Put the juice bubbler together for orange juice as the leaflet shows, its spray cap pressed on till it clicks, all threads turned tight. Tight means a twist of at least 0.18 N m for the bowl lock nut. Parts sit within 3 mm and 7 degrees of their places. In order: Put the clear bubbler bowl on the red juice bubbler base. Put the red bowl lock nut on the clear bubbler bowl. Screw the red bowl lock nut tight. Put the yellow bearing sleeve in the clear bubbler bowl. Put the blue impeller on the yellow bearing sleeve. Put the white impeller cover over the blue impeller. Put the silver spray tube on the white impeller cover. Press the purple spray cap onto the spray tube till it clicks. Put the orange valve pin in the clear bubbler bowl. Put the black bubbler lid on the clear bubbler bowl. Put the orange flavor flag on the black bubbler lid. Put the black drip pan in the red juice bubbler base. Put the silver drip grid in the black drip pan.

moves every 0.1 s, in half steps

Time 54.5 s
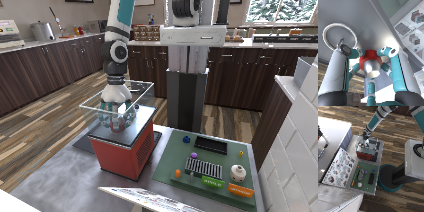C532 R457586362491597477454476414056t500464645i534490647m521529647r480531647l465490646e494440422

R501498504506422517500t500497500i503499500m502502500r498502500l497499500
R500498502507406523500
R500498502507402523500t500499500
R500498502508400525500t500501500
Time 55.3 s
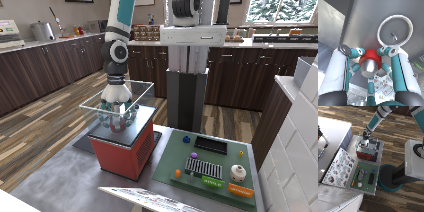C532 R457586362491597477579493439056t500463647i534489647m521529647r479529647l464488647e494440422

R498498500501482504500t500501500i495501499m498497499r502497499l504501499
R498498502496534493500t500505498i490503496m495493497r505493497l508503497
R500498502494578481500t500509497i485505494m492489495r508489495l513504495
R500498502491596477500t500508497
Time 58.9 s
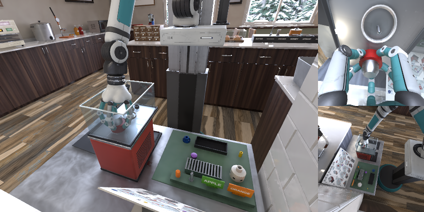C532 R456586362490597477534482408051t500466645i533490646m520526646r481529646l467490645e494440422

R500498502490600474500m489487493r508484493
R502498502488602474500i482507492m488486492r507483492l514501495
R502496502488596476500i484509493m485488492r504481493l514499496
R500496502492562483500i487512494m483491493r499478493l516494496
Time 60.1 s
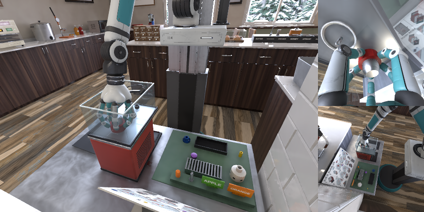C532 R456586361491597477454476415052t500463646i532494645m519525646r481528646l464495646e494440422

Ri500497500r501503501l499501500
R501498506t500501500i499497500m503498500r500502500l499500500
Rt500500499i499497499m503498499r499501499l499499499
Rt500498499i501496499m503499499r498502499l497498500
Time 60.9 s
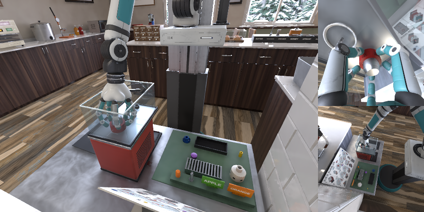C532 R457584362491597477452475416063t500460645i535485645m528525645r479534646l460494646e494438423

R500422502t500503501i498504501m491501501r501494500l506495501
R500396502t500506501i494505501m490497501r504492500l509497501
R513386501t500510500i491504500m492492500r506491500l510501500
R529394502502500498500t500511500i489504500m493491500r506491500l511503500
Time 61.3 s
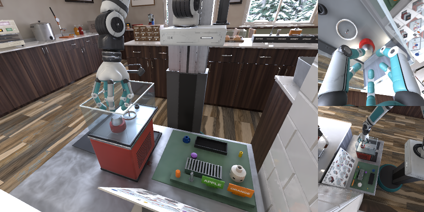C532 R458564362491597477452475416048t500465646i531490646m518524647r481526647l468489647e501426431

R564420502504498499500t500511500i490503500m497496500r504494500l511504500
R599446502506498499500t500504500i496501500m497496500r503496500l505502500
R619472502508498498500t500504500i497501500r502496500l505502500
R624490503507496496500i498501499m498497499r502497499l503501499
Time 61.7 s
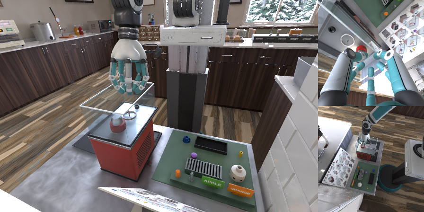C532 R477552362492598480453479414032t500475646i523492646m513518647r486520647l477493647e513417438

R622518503507496496500t500506498i491503497m495493496r505493496l509503496
R616542505505498497500t500502500i499500500m500501500r501499500l501500500
R610562504505498497500t500502499i497501499m498497499r502497499l504501499
R604570505505498497500t500506497i493503496m495493496r505493496l509503496
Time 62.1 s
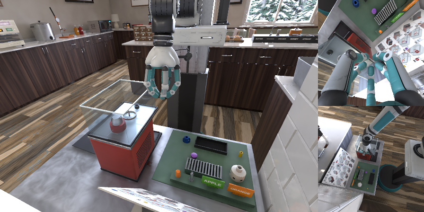C532 R502560362494599485454484413024t500478646i519494645m511516645r488516645l481494646e522418433

R598578507505496497500t500499501i502499501m502502501r499502501l498499501
R595582505503496497500
R595584503503498497500i506498503
R595582505505498497500
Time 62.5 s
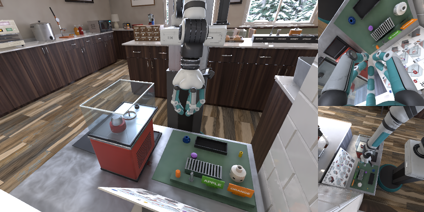C532 R523578362495599489456488411026t500478647i520493646m512517646r488517646l480493646e530427420

R595578505505498497500
R597578503503498497500
R597578505503498497500
R597578505505496497500
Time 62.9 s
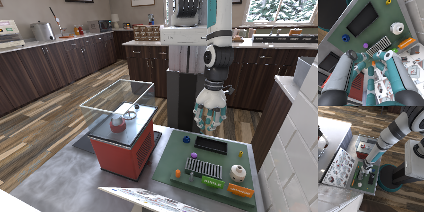C532 R545595362497600493457492410028t500478647i521493646m513517646r487517646l480493646e542440409

R597578505
R597578505503498497500
R597578505505498497500
R595578503505498497500
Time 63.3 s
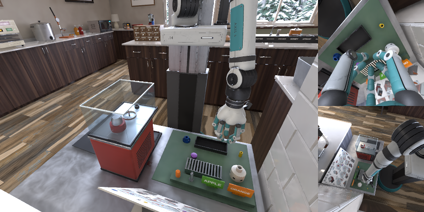C532 R566613363498600497458496409028t500478647i521493646m513517646r487517646l480493646e557456402

R591574504503498497500
R585566503503498497500
R564550504
R540532503502498498500
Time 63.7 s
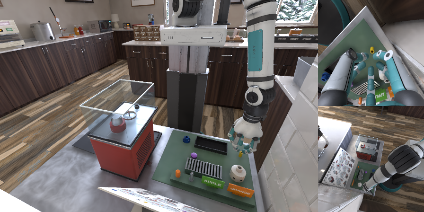C532 R584628363499600500460499409028t500478647i521493646m513517646r487517646l480493646e569471401

R519514502
hold
hold
hold
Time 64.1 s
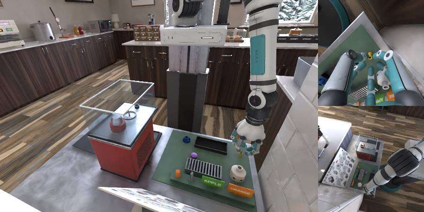C532 R587630363500600500460500408028t500478647i521493646m513517646r487517646l480493646e570474401

hold
hold
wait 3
R497512505t500501500l501500500
R497528507t500504498i495502498m497496498r503496498l505502498
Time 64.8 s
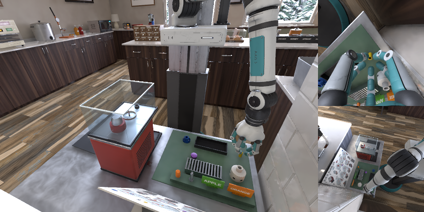C532 R586632363500600500460500408027t500478647i521493646m513517646r488517646l480493646e570474401

R497534507t500502500i499500500m499500500r500499500l501501500
R500530502t500504501i497501501m498497501r502497501l503501501
R500518502t500503501i497501501m498498501l503501501
Rt500502500i498501500m499498500r501499500l501500500
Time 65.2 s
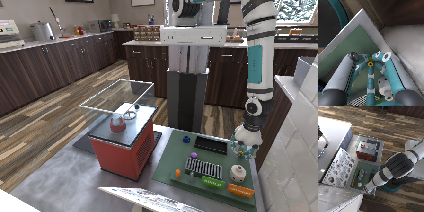C532 R587637363500600500460500408020t500483647i517494647m511515647r489515647l483495647e570481400

R498498502t500506497i492503496m495493496r505493496l508503496
Rt500502500i499500500m499499500r501498500l502501500
Rt500504501i497501501m498497501r502497501l503501501
Rt500503501l502501501
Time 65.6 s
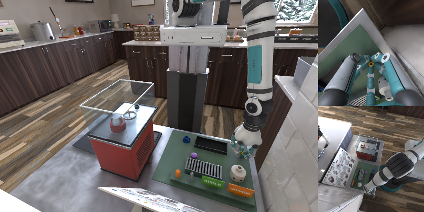C532 R586637364500600500460500408012t500486647i514496647m509512647r491512647l487496647e570481400

Rt500505500i496501500m498497500r503496500l504501500
Rt500501500i495502500m500499500r504495500l505501500
Rt500502499i498501499m499499499r501499499l501500499
Rt500507496i493502495m495493495r505493494l508502495
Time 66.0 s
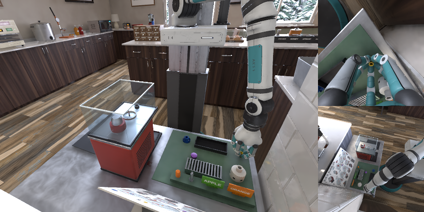C532 R586637364500600500460500408010t500487647i512496647m508511647r492510648l488496647e570480400

Rt500512493i486504491m491488491r509488490l514504491
Rt500513493i484505490m490486490r510486490l516505490
Rt500512493r510487490
Rm490487491r511487490
Rt500512493i484504490m489487490l515505490
Rr511486489l516505490
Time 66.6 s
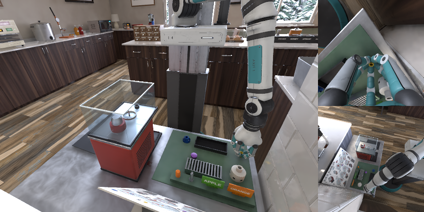C532 R586637364500600500460500408008t500489647i511497646m508510646r493509646l489497646e570481400

R498494502t500513492i483505489m489486489l516505489
R497478503r512485488
R488460503m488486489l517505489
R466438506
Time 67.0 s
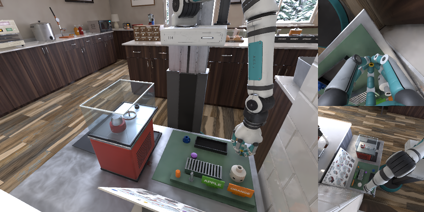C532 R586633364500600500460500408007t500489646i511497646m508510646r493509646l490497646e570476400

R441424509
R421418512500502500500
R411420514
R407420515500502500500
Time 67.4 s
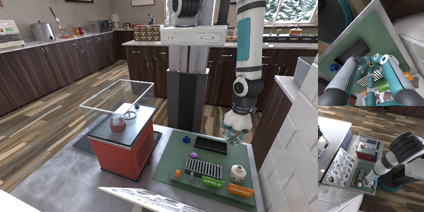C532 R570617366500600500460500409007t500489646i511497646m508510646r493509646l490497646e559459402

R405420513
R405420513
R407420515500502502500
R407420515
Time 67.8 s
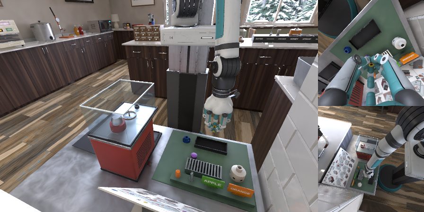C532 R550600369500600499459499409007t500489646i511497646m508510646r493509646l490497646e545442407

R407422513
R407422513502502500500
R407420515i482504489r513486488l516505489
R407420513
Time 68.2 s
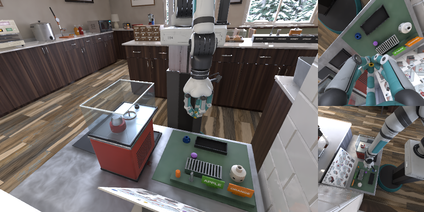C532 R530583372501600500458500409007t500489646i511497646m508510646r493509646l490497646e532429418

R407422513500502502500
R407420513
R407418515
R411416514
